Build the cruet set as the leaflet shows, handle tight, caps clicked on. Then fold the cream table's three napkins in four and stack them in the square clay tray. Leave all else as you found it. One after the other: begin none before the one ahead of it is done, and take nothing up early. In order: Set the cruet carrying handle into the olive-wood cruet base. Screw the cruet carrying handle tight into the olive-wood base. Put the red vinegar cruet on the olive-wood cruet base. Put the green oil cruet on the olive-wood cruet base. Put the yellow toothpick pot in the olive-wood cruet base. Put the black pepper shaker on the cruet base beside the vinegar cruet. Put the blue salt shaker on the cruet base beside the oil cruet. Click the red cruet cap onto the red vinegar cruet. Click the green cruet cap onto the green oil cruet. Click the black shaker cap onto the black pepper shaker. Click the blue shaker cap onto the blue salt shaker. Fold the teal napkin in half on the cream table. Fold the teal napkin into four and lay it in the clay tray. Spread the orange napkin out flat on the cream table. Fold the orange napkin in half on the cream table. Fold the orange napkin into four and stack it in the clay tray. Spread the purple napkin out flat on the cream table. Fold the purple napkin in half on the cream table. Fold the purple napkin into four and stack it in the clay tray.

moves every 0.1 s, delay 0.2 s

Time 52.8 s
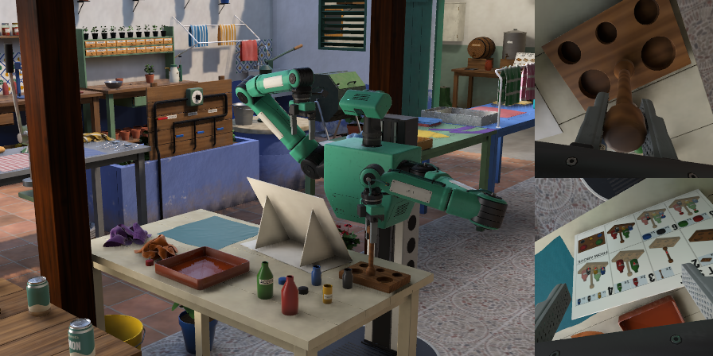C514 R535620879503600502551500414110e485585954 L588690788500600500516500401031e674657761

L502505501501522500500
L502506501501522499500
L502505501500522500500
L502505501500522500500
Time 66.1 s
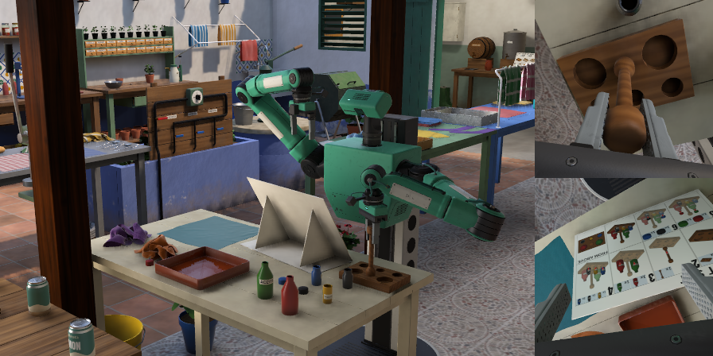C514 R535620879503600502551500414110e485585954 L589691788500600500468500595031e672666761

L501505500500522500500
L501505500500518500500
hold
hold
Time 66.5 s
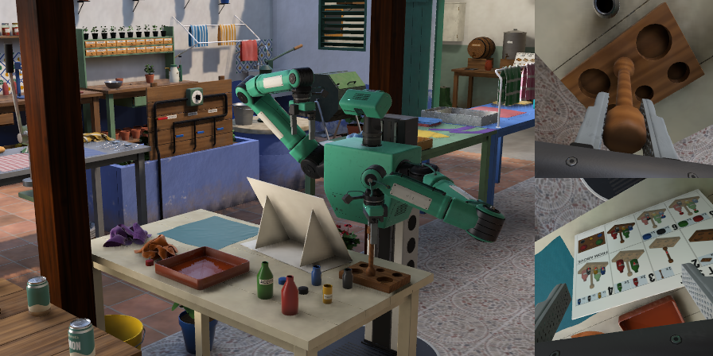C514 R535619879503600502551500414110e485585954 L589691788500600500498500600031e672667761

hold
L501499500500500500516
L501499500500500499500e502494499
L501499501500495499500e503489499
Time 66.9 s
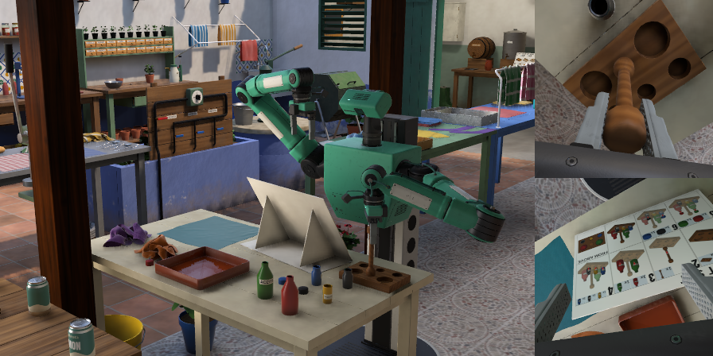C514 R535619879503600502551500414110e485585954 L589691788500600500503500600031e672667761

L501499502500487500500e504489500
L501498502500471500500e504484501
L500499502499456500500
L500499502499449500500
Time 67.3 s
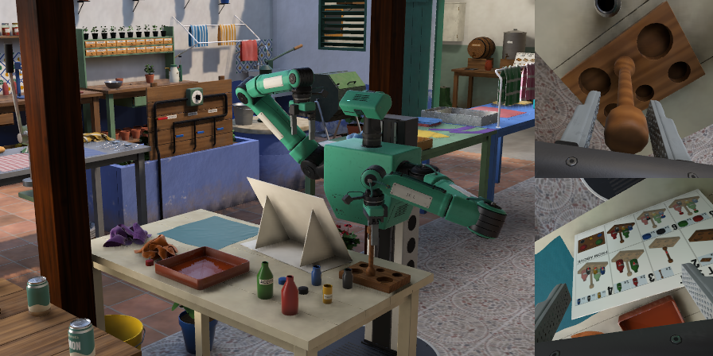C514 R535619879503600502551500414110e486586954 L589691788500600501489499599047e673664761

L500500502499448500500
L500499502499447499500e501495499
L500499502499447499500
L499499502499447500500
